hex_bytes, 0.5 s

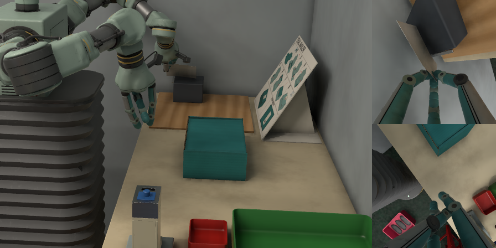R -92 492 1418, 15 96 23, 39 16 -91, 30, tips 0 34 130, 12 13 155, -16 8 155. L -50 566 2223, 4 71 70, -5 70 -71, 0, tips 0 8 146, 6 -5 146, -6 -4 146. Base. Camera 707, 1 34 94, 100 -3 0

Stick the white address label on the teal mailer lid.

800800800800800800C908008008008008008008008008007FD77B774800800800FFF800800800800800800800800800800800800
